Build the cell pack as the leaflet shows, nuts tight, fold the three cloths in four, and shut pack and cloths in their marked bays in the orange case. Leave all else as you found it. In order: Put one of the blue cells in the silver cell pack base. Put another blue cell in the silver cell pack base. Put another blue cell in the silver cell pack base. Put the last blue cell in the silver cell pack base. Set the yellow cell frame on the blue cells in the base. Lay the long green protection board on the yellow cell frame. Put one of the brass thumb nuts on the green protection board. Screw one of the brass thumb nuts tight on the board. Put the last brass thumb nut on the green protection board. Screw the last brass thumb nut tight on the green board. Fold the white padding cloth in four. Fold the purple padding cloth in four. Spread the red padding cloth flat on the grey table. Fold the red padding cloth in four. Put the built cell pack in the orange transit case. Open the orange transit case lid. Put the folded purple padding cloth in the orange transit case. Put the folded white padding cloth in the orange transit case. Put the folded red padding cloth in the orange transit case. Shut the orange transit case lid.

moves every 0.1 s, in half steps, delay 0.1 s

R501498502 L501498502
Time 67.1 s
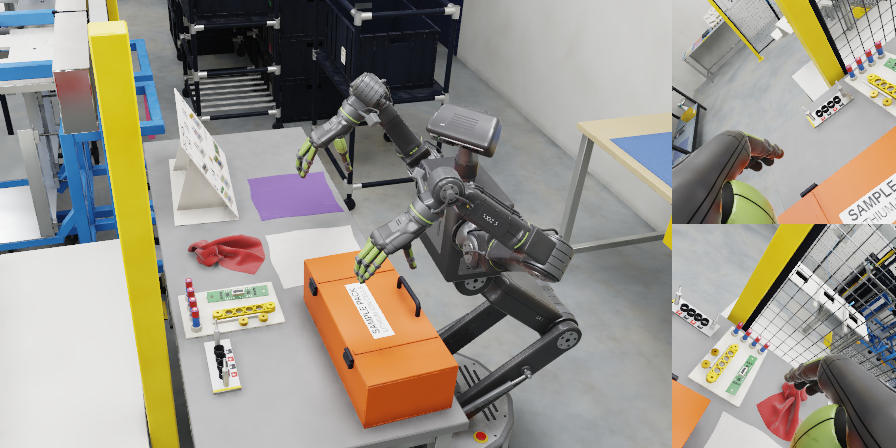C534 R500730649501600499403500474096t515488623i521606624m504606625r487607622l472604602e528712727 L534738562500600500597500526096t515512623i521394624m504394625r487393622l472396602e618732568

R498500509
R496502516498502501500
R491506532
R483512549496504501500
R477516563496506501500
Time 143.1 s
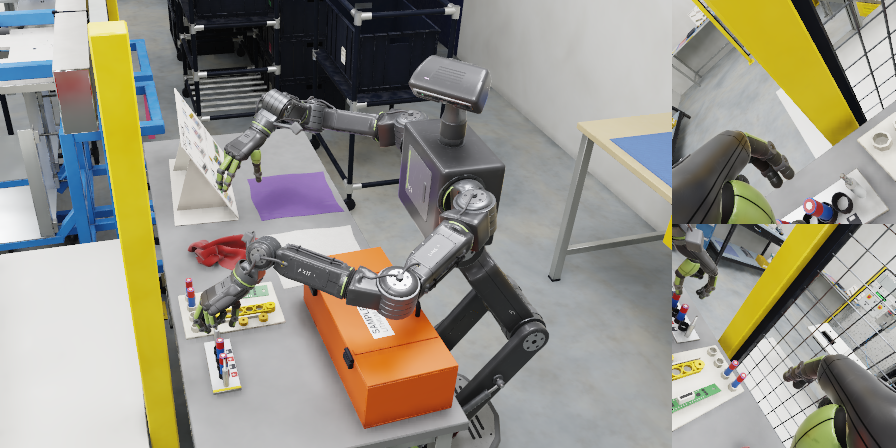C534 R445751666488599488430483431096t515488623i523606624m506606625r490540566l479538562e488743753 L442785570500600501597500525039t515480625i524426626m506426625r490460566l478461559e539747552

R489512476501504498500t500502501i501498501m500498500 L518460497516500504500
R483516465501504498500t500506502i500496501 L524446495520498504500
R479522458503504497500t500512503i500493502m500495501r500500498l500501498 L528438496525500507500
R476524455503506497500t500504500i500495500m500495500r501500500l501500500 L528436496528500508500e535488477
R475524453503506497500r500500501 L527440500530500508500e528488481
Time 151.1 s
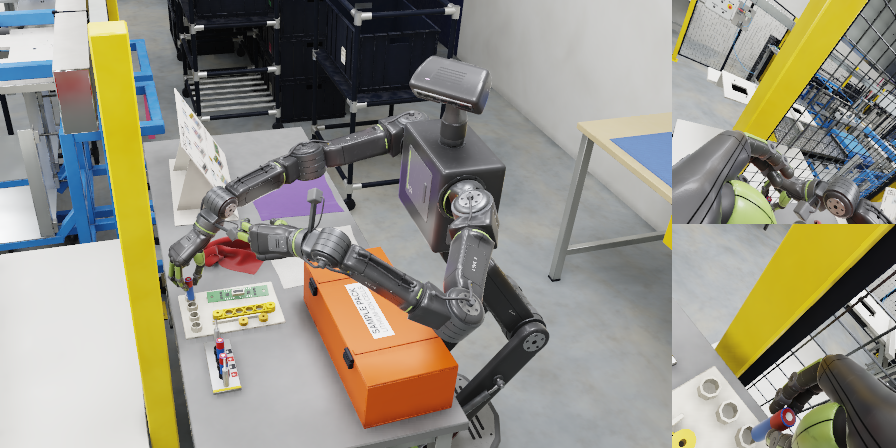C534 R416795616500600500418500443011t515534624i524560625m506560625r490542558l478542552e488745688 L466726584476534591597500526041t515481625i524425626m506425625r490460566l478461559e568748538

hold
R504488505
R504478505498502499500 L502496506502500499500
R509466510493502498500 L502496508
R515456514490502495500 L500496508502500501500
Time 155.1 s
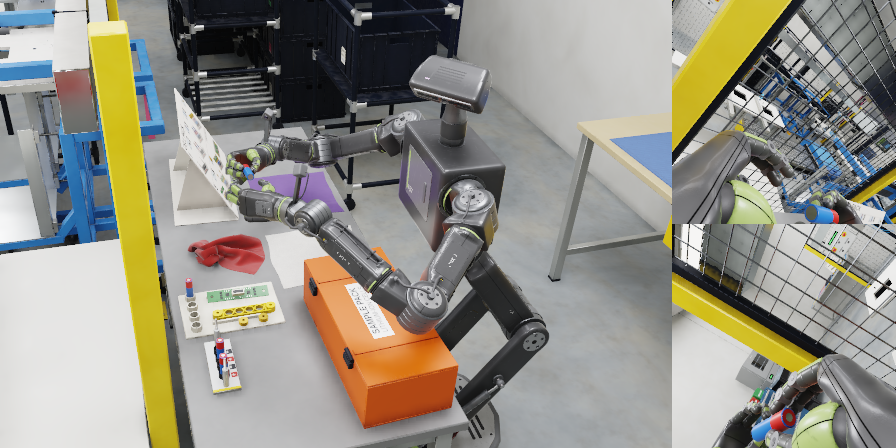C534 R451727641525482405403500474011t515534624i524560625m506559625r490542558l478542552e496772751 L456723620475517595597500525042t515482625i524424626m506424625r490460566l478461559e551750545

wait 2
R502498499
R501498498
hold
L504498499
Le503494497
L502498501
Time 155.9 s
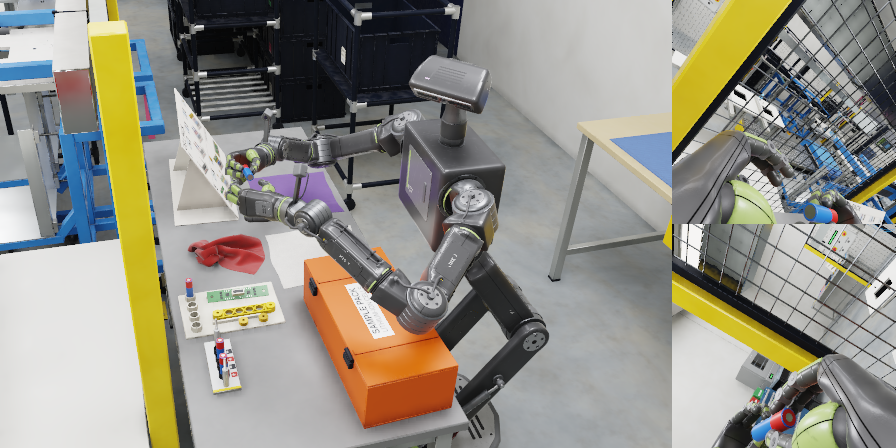C534 R451727640525483405403500474011t515534624i524560625m506559625r490542558l478542552e496772751 L456723620475517595597500525042t515482625i524424626m506424625r490460566l478461559e551750545

L503498503
L503498510502498499500
L505498517504496501500i500501500m500501500
L508498527503496503500
L509500529503494503500t500499500
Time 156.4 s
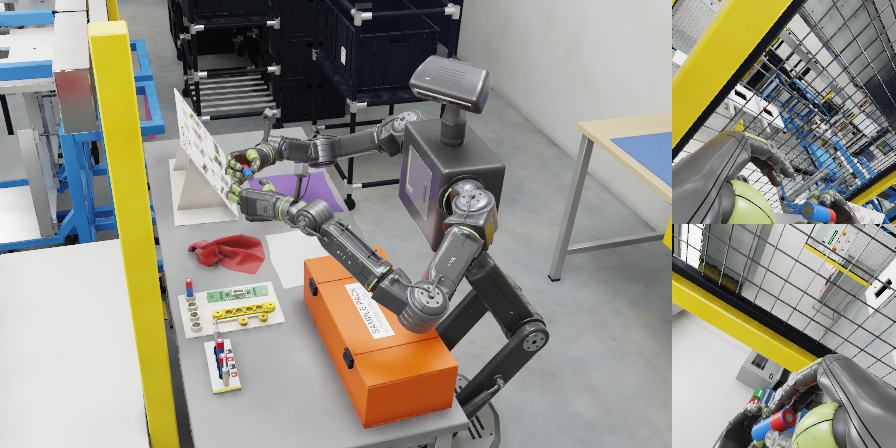C534 R451727640525483405403500474011t515534624i524560625m506559625r490542558l478542552e496772751 L457723621474516595596500527042t515482625i524424626m506424625r490460566l478461559e552749544

L504500528t500494499i500503499m500502499
L498502528t500495500i500506500m500505500
L495502526i500503500m500502500
L495502525t500496500i500503500m500503500r500500498l501500498
L496500522t500499500m500501500r500500501l501500500
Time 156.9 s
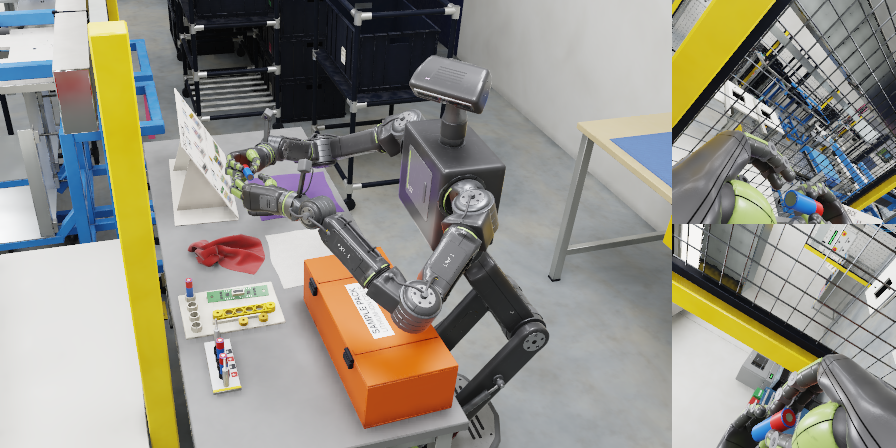C534 R451727640525483405403500474011t515534624i524560625m506559625r490542558l478542552e496772751 L456724628471514595596501529033t515477624i524429626m506429625r490460566l478461559e548751547

L497500518t500495499i500504499m500503499r500500499l500500499
Lt500499500i500502500m500503500r500500501l500500501
Lt500497500m500501500
Lt500501501m500501501
Lt500497500i500501500m500501500
Lt500496500i500505500m500505500
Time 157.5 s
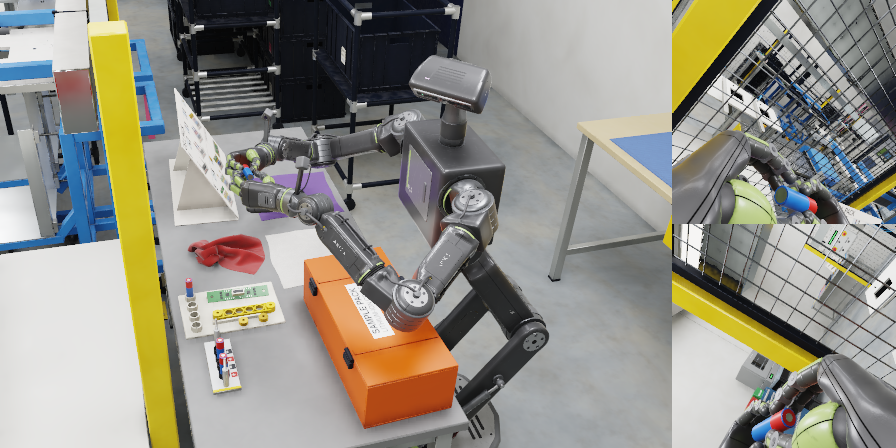C534 R451727641525483405403500474011t515534624i524560625m506559625r490542558l478542552e496772751 L455724632471514595596501529026t515473624i524432625m506431625r491460566l479461559e545752549

Lt500495500m500505500
Lt500496500i500505500m500505500
Lt500496500i500505500m500505500
Lt499496500i500505500m500505500
L502498501t499495500i500505500m500505500
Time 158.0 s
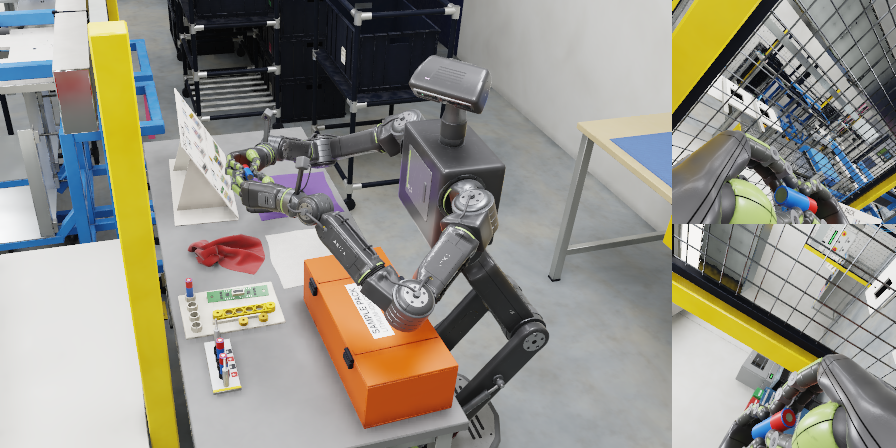C534 R451727641525483405403500474011t515534624i524560625m506559625r490542558l478542552e496772751 L455724632471514595596501529015t516468625i524438625m506438625r491460566l479461559e545752549

Lt500500499i499500500m500503500
Lt501495498i499502499m500502499
Lt501491497i499504498m500503498r500500497l500500497
hold
hold
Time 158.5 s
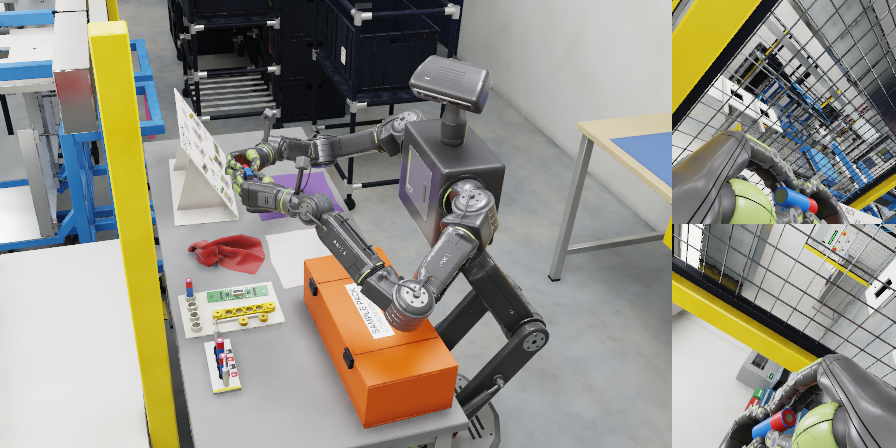C534 R451727641525483405403500474011t515533624i524560625m506559625r490542558l478542552e496772751 L455724632471514595596501530012t515467624i524440625m506441625r491460565l479461559e545752549

Lr500500497l501499498
Ll501499498
Lr499500497l500499498
hold
Rt502506498i499497499m500498499 Lr500499498l500500498
Rt501502500i500499500m500499500
Rt500499500i500501500m500501500
Rt500497500i500503500m500503500 Lr499499499l500499499
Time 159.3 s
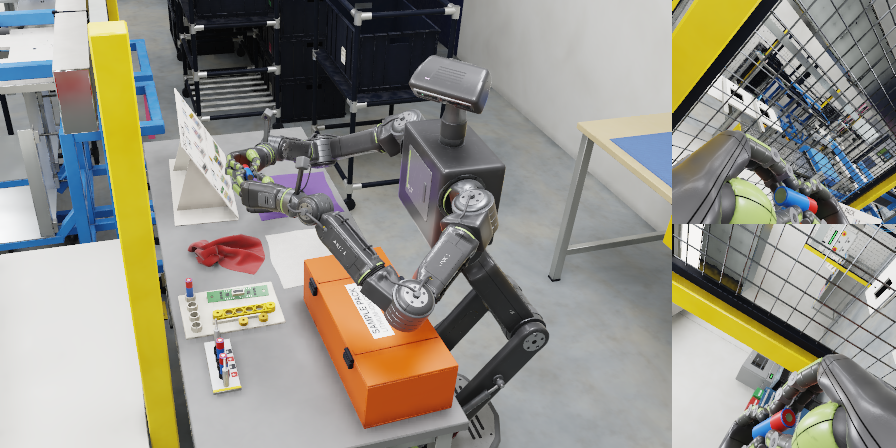C534 R451727641525483405403500474012t515533624i524560625m506559625r490542558l478542552e496772751 L455724632471514595596501529011t515466624i524440625m506440625r490459559l479460553e545752549

Rt500495500i500505500m500505500
Rt500486500i500514500m500515500r500500502l500499502
Rt500489500i500511500m500512500l501497503
Rr500499506l500499503
hold
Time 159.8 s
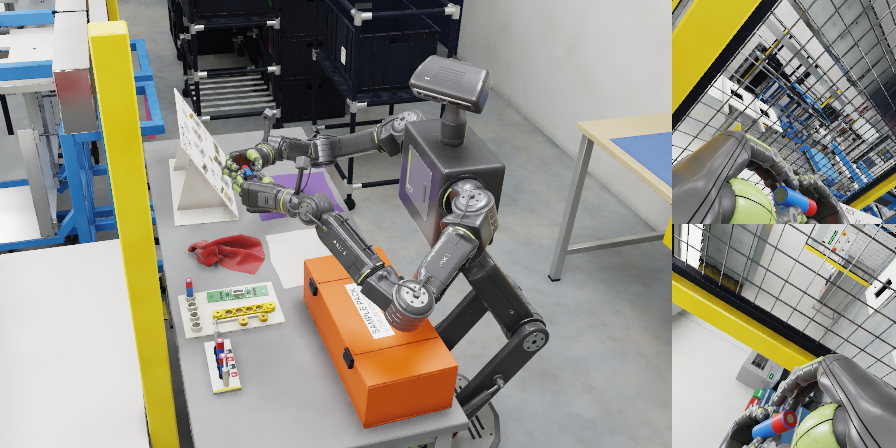C534 R451727641525483405403500474036t515521625i524572625m506572625r490542559l478540554e496772751 L455724632471514595596501529011t515466624i524440625m506440625r490458558l478459552e545752549

Rr500499505l500500502
Rr500500502
Rr500500502l501500502
hold
Rl500500502
hold
R503498503l500500501 L504498499
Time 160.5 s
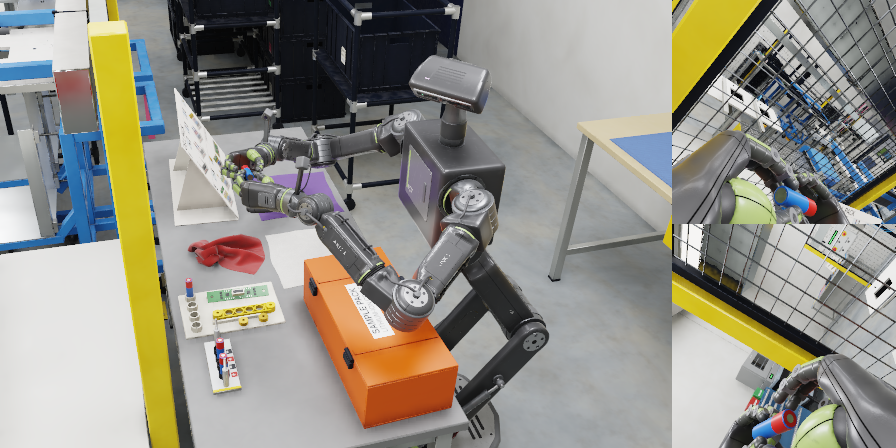C534 R451727641525483405403500474040t515519624i524574625m506574625r490540566l478540558e496772751 L455724632471514595596501529011t515466624i524440625m506440625r490458558l478459552e545752549

R500500513l501500501 L506496492
R495502525 L509494481
R490508536504500501500 L516492462
R487512541509500503500 L519490446
R486514529514498506500 L517494440496500499500e541478475
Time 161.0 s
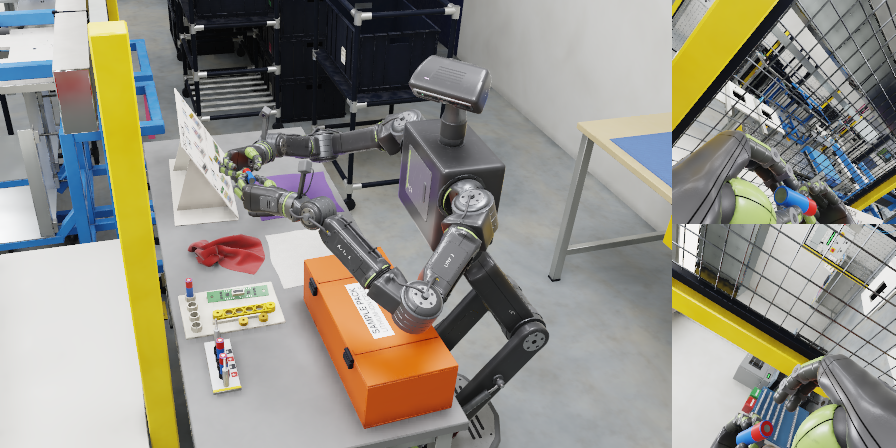C534 R449729647525485404403500474040t515519624i524574625m506574625r490540566l479540559e497769756 L457723625471514595596501530011t515466624i524440625m506440625r490458558l478459552e549751546

R487518512521496508500 L512500442489500497500
R486520502526496511500 L503508447481500493500
R487520498528496510500 L497514457477502492500
R487520498528496510500 L495518462475502493500
R487520498528496510500 L495518464475502493500
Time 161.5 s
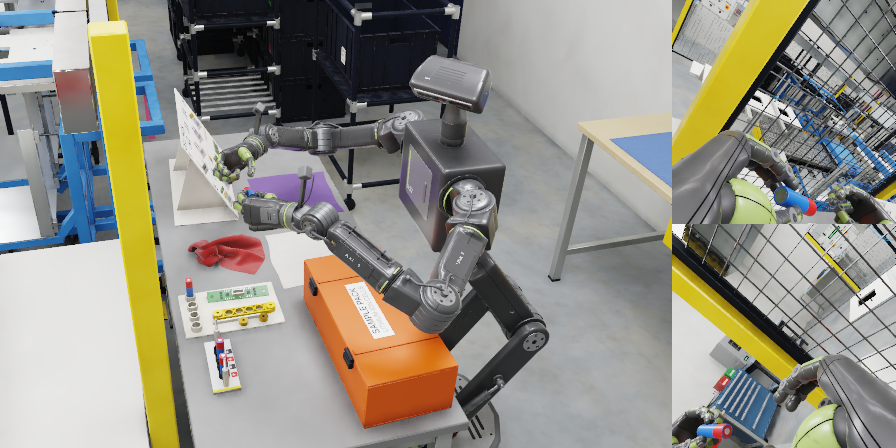C534 R445735649529508405404498471040t515519624i524574625m506574625r490540566l479540559e497765758 L458726611472529591596501529011t515466624i524440625m506440625r490458558l478459552e557746541

R487520498528496510500 L495518464474502491500
R487520498528496510500 L495518462472502492500
R488520495528496510500 L495518464472502492500
R488520495528496510500 L493520464474500491500
R488520495528496510500e483468484 L493518464475500493500
